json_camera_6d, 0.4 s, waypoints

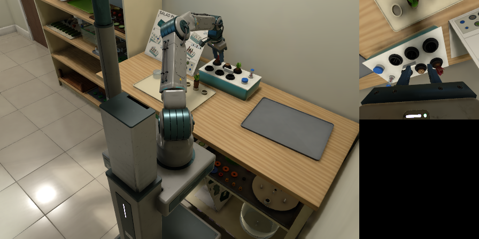R 218 -343 1537, 22 62 76, -54 -57 62, 43. Base. Camera 906, 4 -75 -66
{"arm": {"position": [0.218, -0.343, 1.537], "rotation": [-0.813, 0.544, -0.209, -0.540, -0.568, 0.620], "gripper": 0.043}, "base": [0.000, 0.000, 0.000]}

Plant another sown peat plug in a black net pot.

{"arm": {"position": [0.062, -0.315, 1.561], "rotation": [-0.708, 0.488, -0.510, -0.706, -0.481, 0.520], "gripper": 0.043}, "base": [0.000, 0.000, 0.000]}
